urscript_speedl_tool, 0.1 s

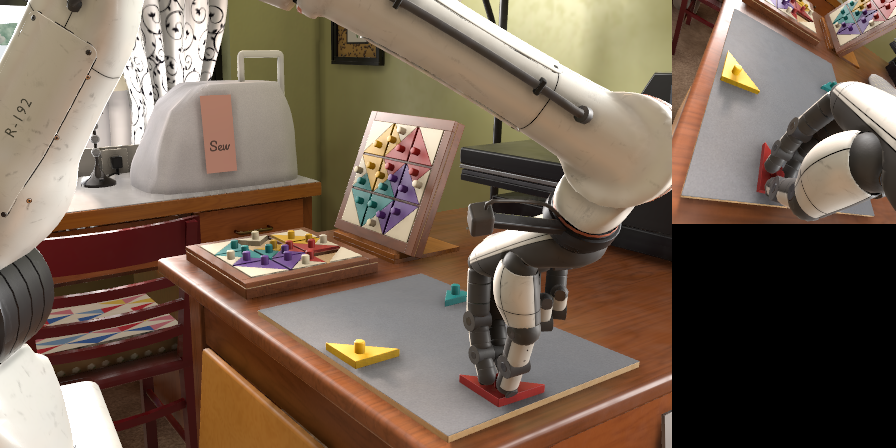R 173 332 683, -1 100 3, -22 -3 98, 3, tips 21 53 177, 33 77 178, 9 79 177, -14 57 90, -30 56 81. Camera 371, 0 24 97, 100 0 0

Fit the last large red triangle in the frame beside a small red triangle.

speedl(in_tool([-0.001, 0.013, -0.084, 0.01, 0.01, 0.09]), a=5)
rq_move(255)
set_thumb([0.002, 0.011, -0.008])
set_index([0.000, 0.000, 0.000])
set_middle([0.000, 0.000, 0.000])
set_ring([0.000, 0.000, -0.013])
set_little([0.000, 0.000, 0.000])
